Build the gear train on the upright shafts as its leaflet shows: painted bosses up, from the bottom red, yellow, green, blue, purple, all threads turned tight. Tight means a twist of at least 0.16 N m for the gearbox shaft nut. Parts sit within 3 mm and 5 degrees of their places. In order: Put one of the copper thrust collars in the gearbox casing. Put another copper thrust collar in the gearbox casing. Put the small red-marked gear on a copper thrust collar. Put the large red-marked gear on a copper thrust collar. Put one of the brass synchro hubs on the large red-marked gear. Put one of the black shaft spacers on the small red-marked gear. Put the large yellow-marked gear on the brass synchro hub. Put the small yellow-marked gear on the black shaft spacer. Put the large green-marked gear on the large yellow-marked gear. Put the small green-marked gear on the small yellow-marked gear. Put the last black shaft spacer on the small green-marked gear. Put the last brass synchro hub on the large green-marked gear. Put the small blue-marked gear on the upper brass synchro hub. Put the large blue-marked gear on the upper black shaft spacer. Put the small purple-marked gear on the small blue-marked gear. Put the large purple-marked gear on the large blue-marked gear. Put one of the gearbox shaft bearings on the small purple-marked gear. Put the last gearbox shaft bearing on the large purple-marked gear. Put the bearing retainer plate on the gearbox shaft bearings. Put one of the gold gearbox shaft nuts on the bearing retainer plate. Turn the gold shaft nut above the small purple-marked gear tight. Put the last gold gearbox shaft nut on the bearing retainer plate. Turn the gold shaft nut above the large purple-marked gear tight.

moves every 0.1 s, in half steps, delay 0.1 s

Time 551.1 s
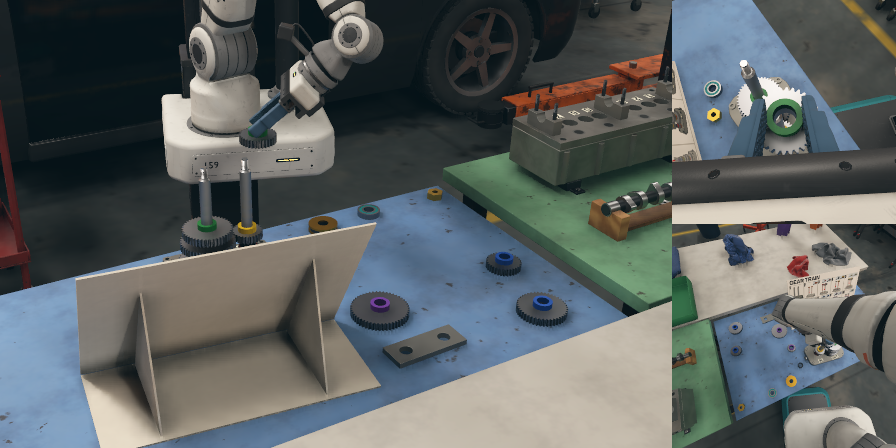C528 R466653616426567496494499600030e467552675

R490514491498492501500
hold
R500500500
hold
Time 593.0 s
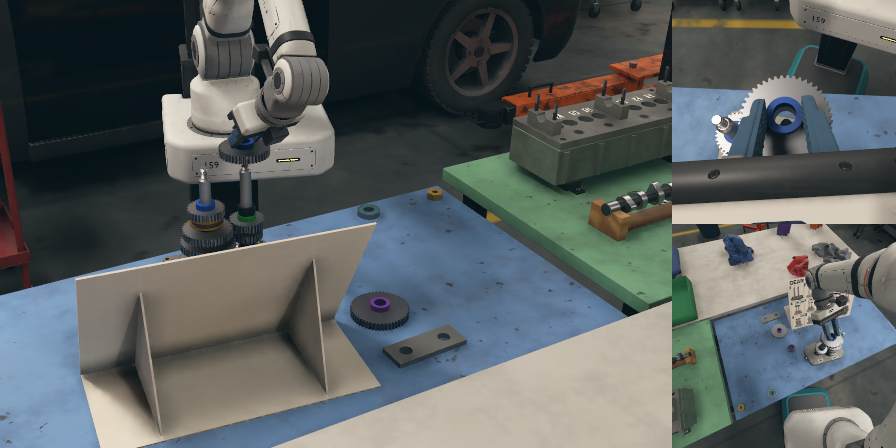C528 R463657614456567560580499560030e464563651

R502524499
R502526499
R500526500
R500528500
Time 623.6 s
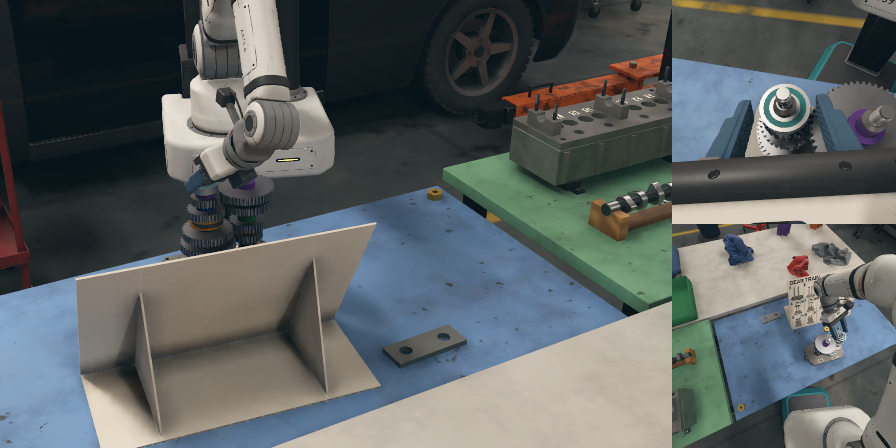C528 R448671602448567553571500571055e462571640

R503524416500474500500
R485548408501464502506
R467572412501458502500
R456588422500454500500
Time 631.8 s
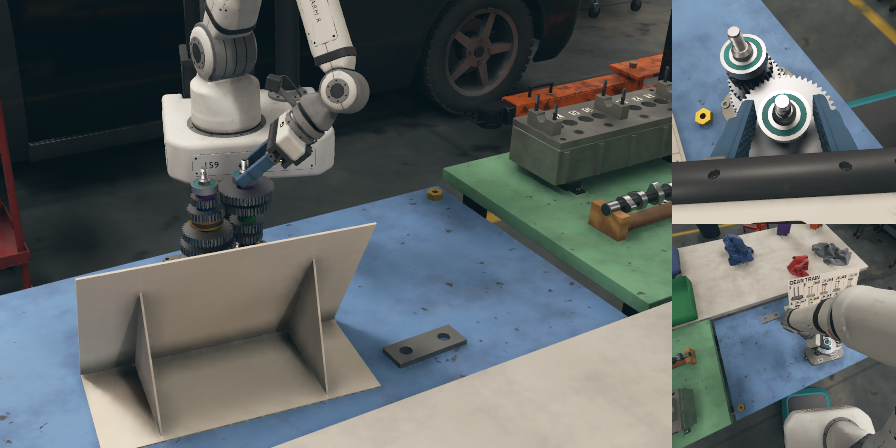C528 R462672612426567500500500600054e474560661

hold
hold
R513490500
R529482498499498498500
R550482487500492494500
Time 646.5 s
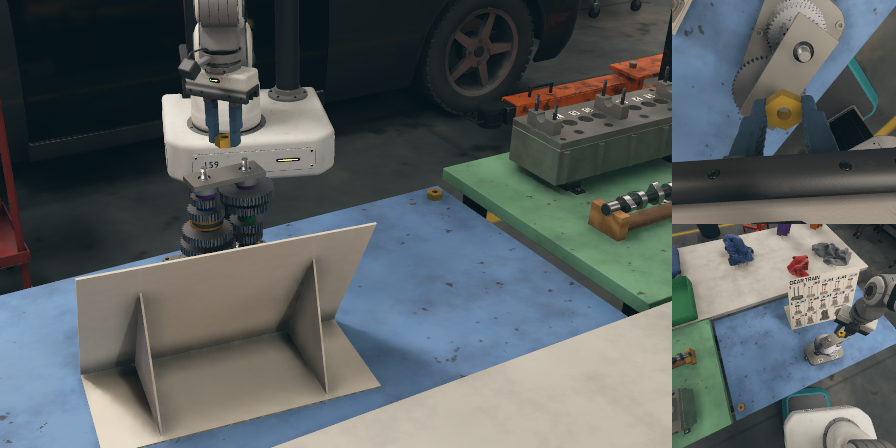C528 R455656610501600500408501539029e447547688

R478516484
R489508487
hold
hold
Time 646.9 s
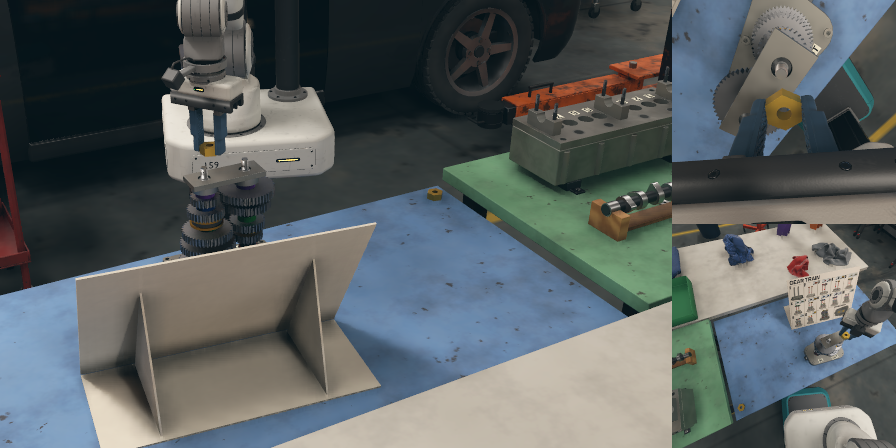C528 R450659608500600500408500539029e447547685

R494500487
R490502476
R491506475
R493508481
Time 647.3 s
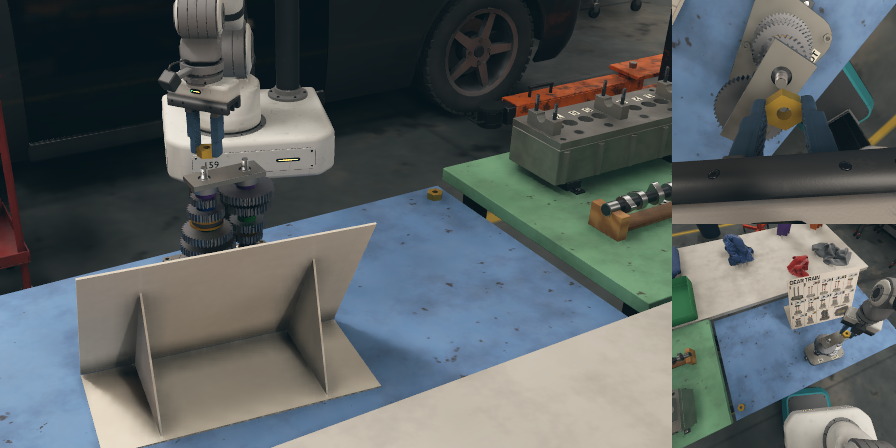C528 R449659606500600500408500539029e446548683

R496510489
R498512494
R500512500
R498512501
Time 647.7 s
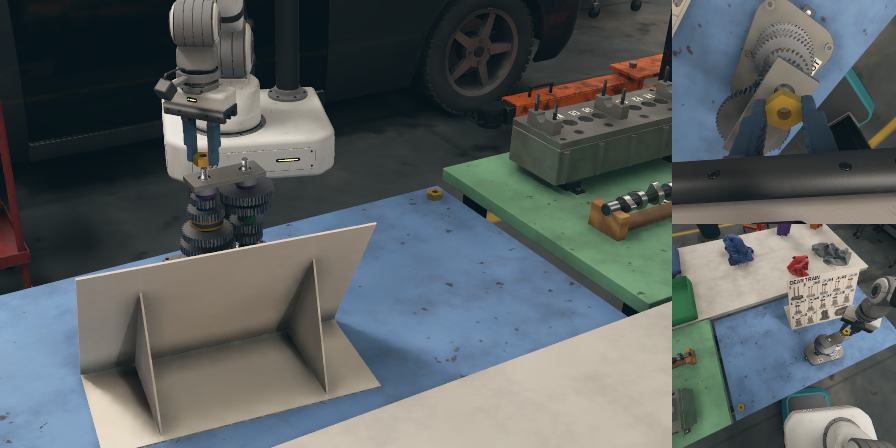C528 R448662603500600500408500539029e446549679

R498512501
R500514500
R500516500
R500514500
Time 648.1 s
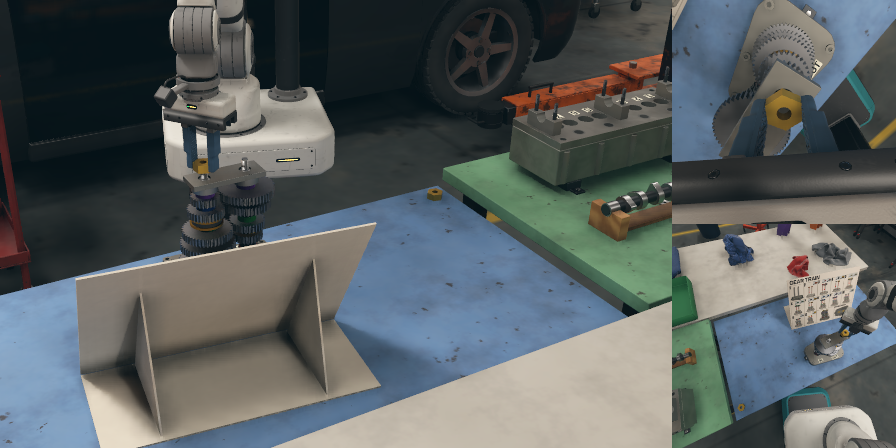C528 R448665603500600500408500539029e446549677

R500508500
hold
hold
R500500500
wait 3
R500502500500546500505
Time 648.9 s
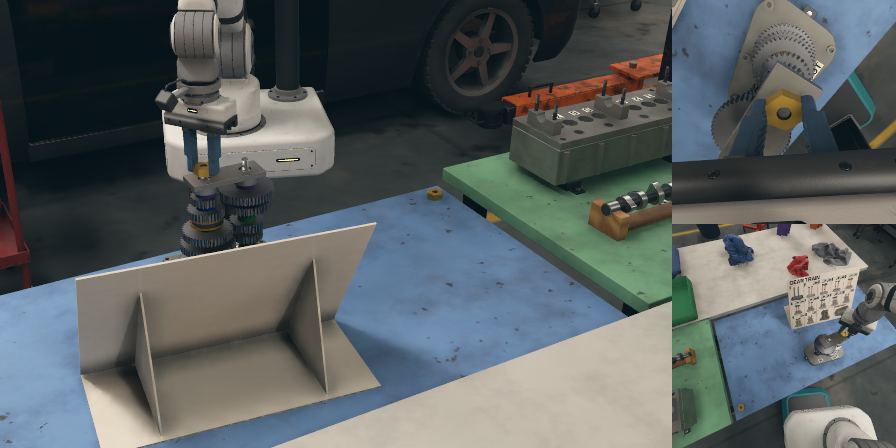C528 R448666603500600500408500539029e446550676

R500506500500592500500
R500506500500608500500
R500506500498610501500
R500506500498612501500
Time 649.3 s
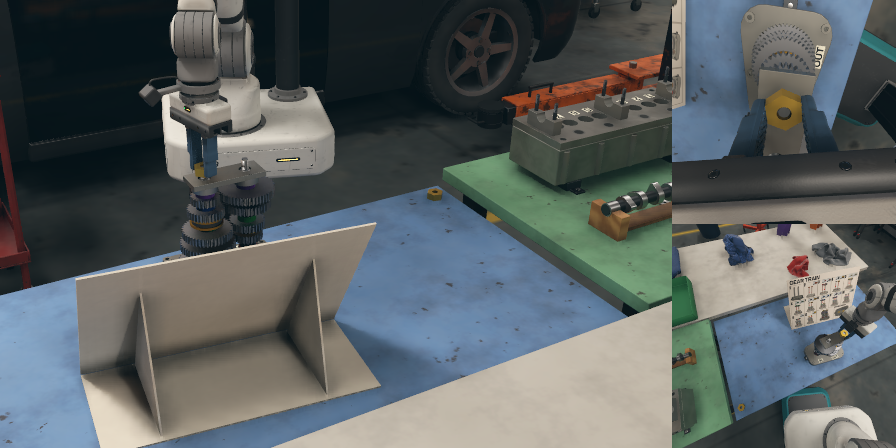C528 R448666603500600500441500581029e446550676

R500506500500612500500
R500506500500612500500
R500506500500610500500
R500506500500610500500
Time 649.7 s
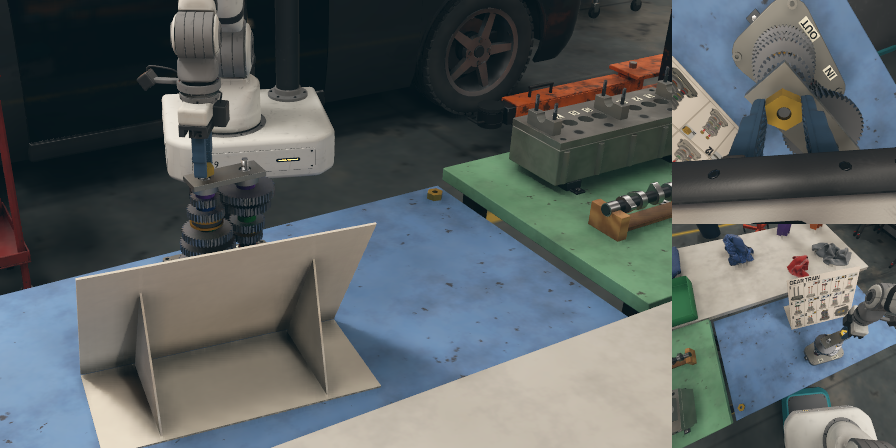C528 R448666603500600500521500598029e446550676

R499506498498612501500
R499506498498612501500
R499504498498610501500
R499504498498610501500
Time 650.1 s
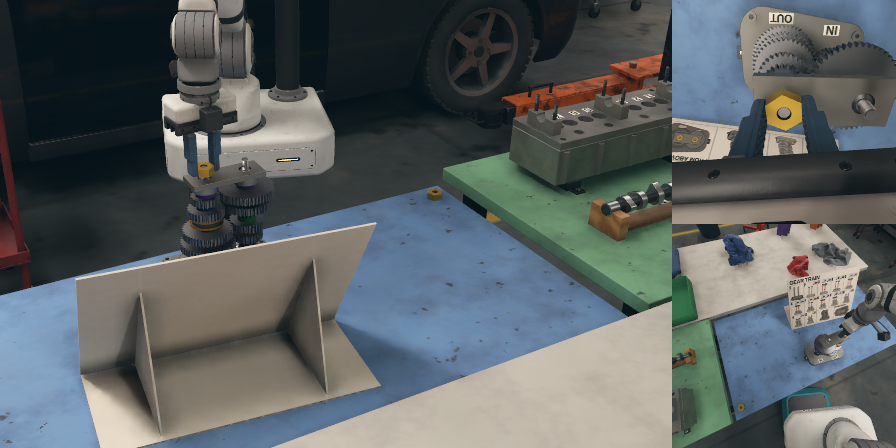C528 R448666603500600500587500550029e446550676

R499504498498612501500
R499504498498612501500
R499504498498612501500
R499504498498610501500
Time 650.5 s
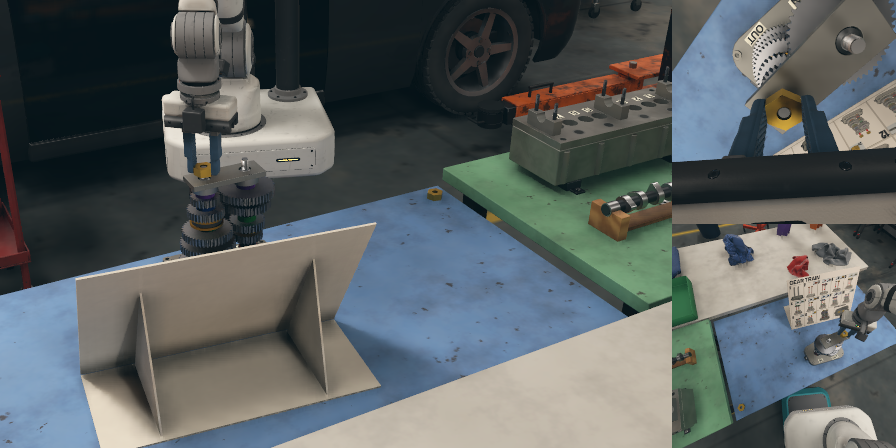C528 R448666603500600500595500470029e446550676

R497504499498610501500
R497504499500612500500
R497504499500612500500
R497504499498610501500
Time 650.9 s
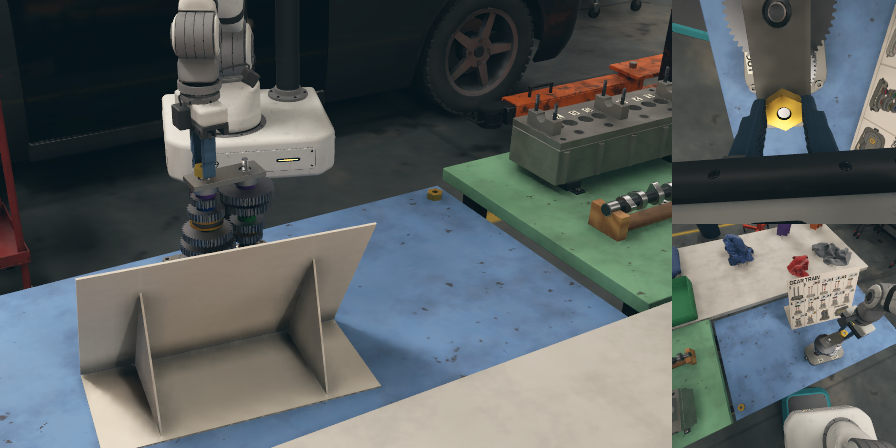C528 R448666603500600501541500409029e446550676

R497504499498610501500
R497504499500612500500
R497504499500612500500
R498504501500612500500
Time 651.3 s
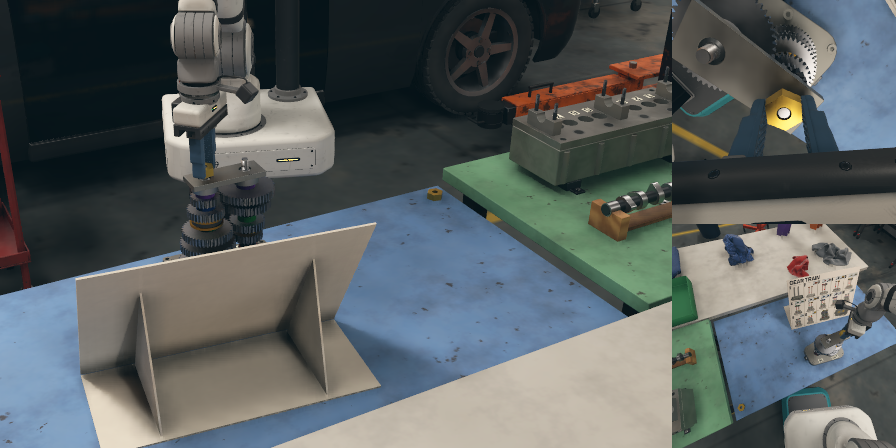C528 R448666603501600500460501408029e446550676

R498504501500604500500
R498504501500564500500
R498502501500522500500
hold
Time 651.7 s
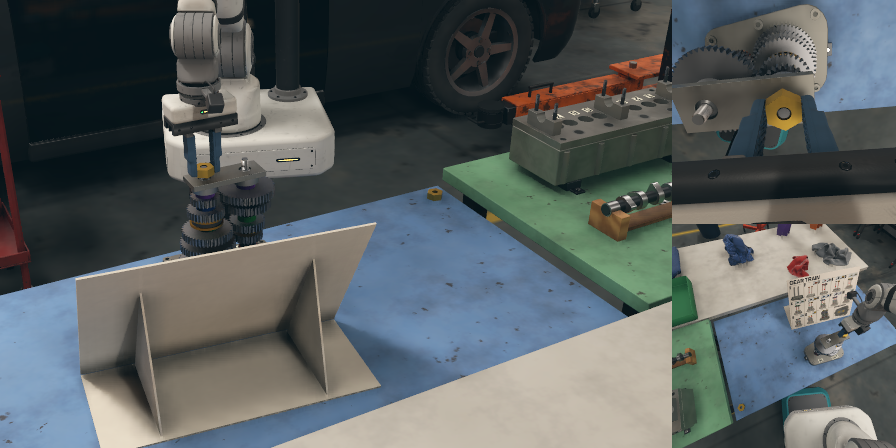C528 R448666603501600500411501454029e446550676

hold
R498504501501502502512
hold
R498504501500500500500
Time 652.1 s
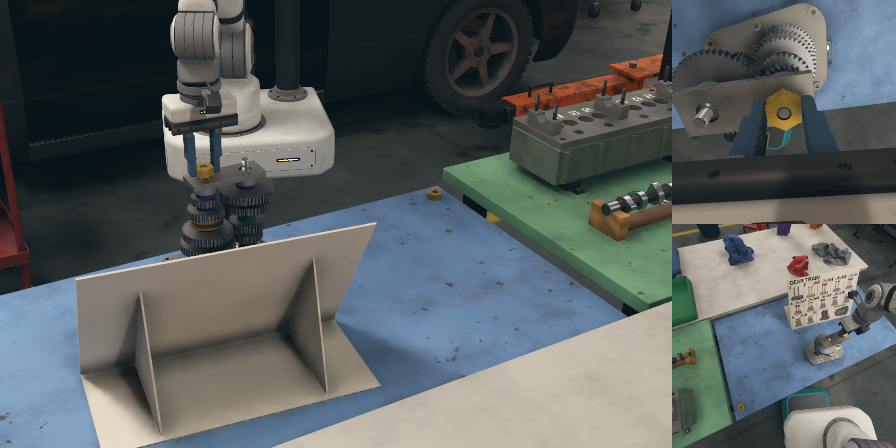C528 R448667603500600500410500456034e446550676

R500500500
R500498500500476500500
R500498500500432500500
R500500500500404500500
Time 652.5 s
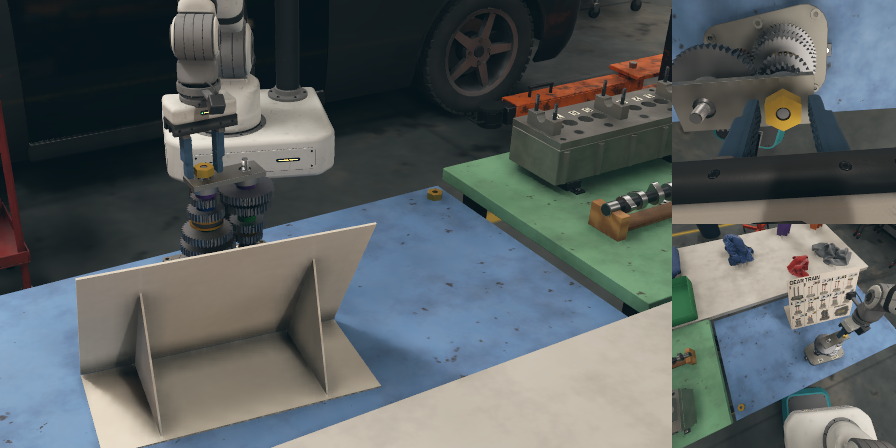C528 R448667603500600500417500444041e446550676

R500500500500396500500
R500500500500394500500
R500500500500394500500
R500500500500394500500
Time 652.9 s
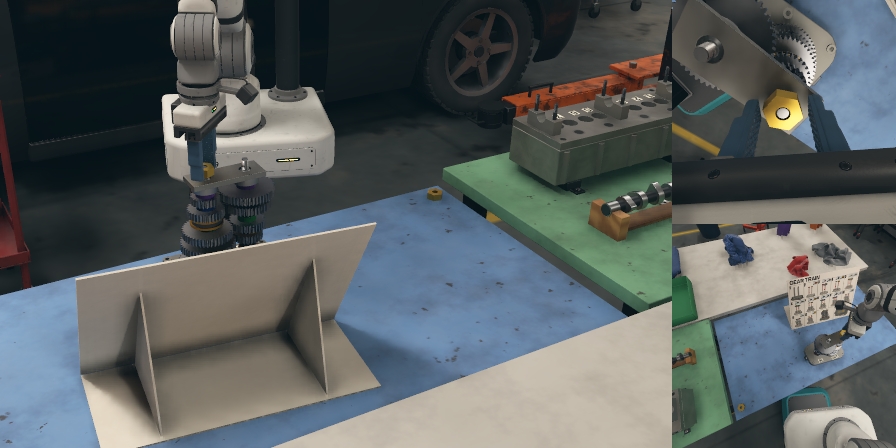C528 R448667603500600500482500402041e446550676

R500500500500394500500
R500500500500394500500
R500500500500394500500
R500500500501394502500
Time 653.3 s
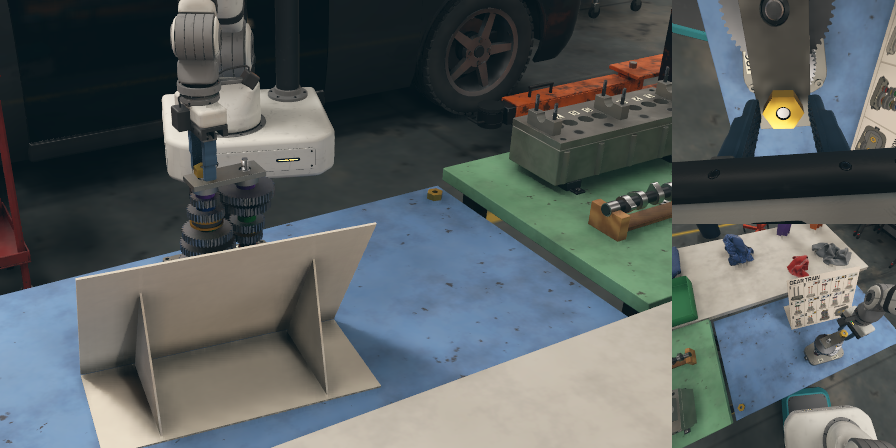C528 R448667603500600500558500419041e446550676

R500500500501394502500
R501500502502394499500
R498500501502394499500
R498500501500394500500
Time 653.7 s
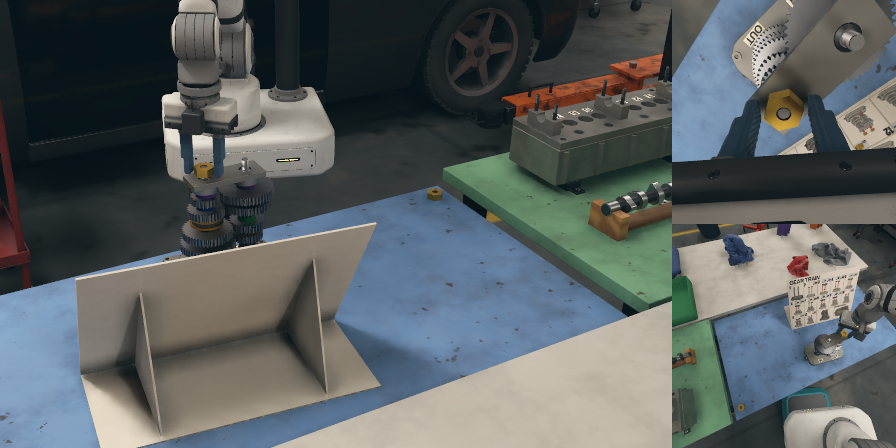C528 R448667603500600500599500486041e446550676

R500500500500394500500
R500498500500394500500
R500498500500394500500
R500500500500394500500
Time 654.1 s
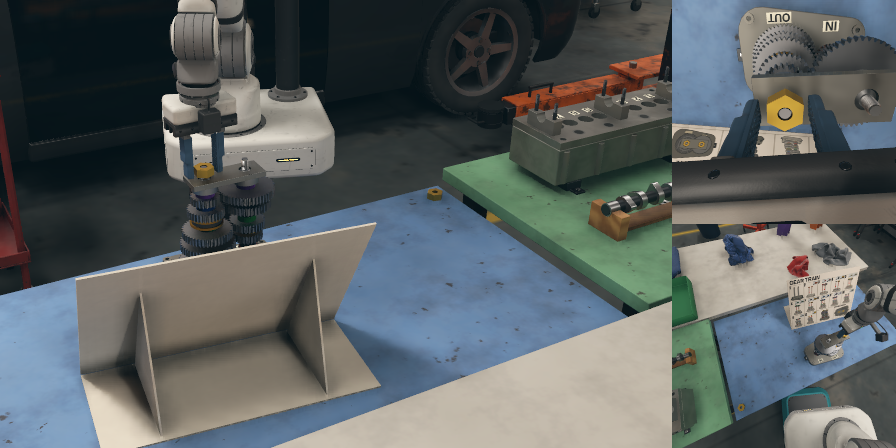C528 R447667603500600500579500562041e446550676

R500500500500394500500
R500500500500394500500
R500500500500394500500
R500500500500394500500
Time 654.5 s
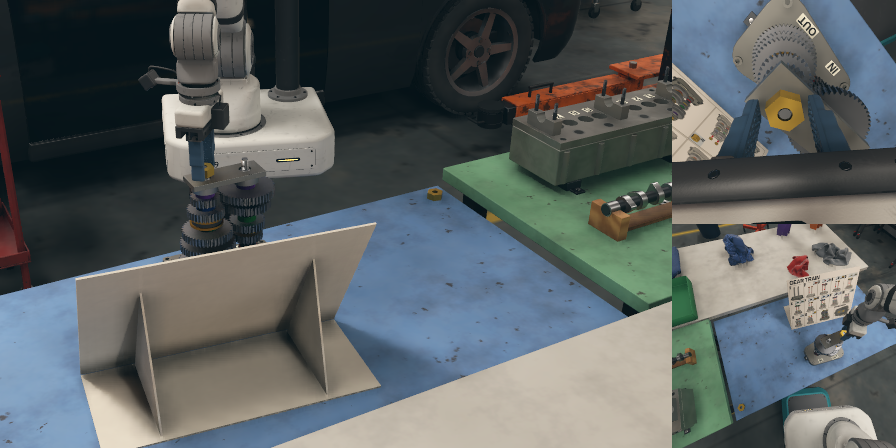C528 R448667603500600500510500599041e446550676

R500500500500394500500
R500500500500394500500
R500500500500394500500
R500500500500418500500
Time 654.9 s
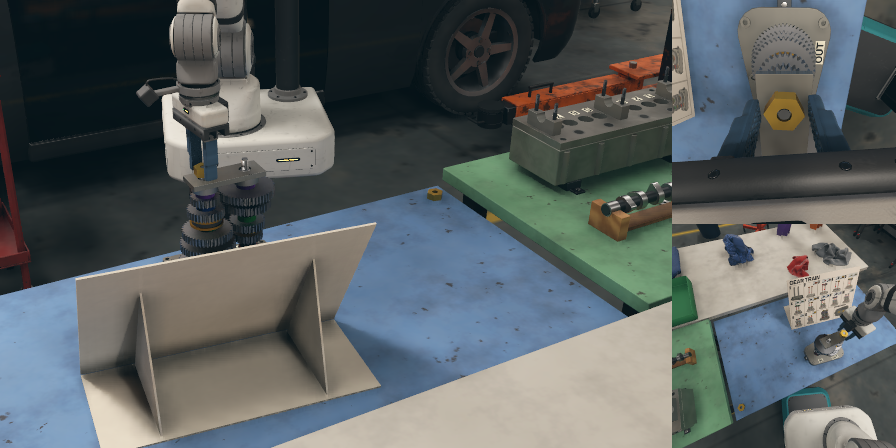C528 R448667603501600500443500582041e446550676

R500500500498460501500
hold
R501498502500500500500
R500498500500502500483
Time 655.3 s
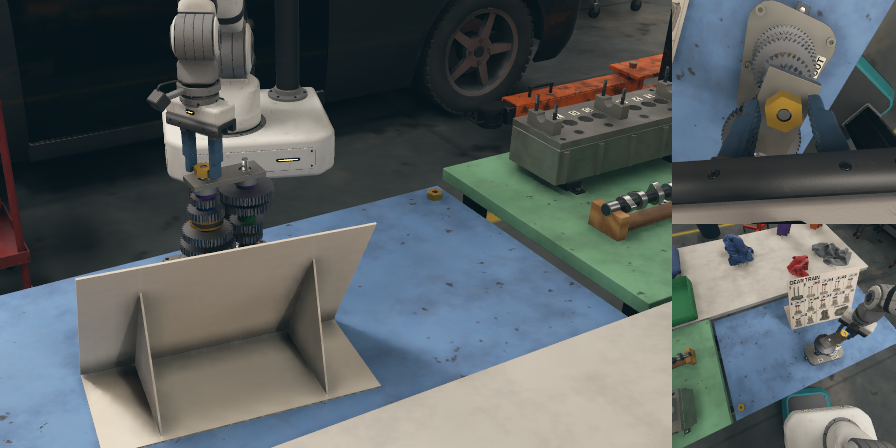C528 R448667603500600500417500555041e446550676

R500500500500500500500
hold
hold
hold
